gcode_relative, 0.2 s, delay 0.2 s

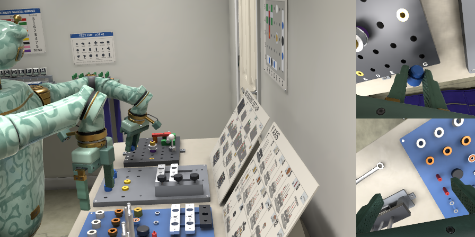R 448 -239 167, -1 0 -100, 17 99 0, 110. L 360 407 51, -28 16 -95, -48 -88 0, 24. Base. Camera 785 -1148 599, -15 95 -27, 99 14 -6

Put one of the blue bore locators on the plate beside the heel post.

T2 G91 G1 X-1.0 Y10.3 Z-0.4 A-2.3 B-5.4 C5.7 S0.0
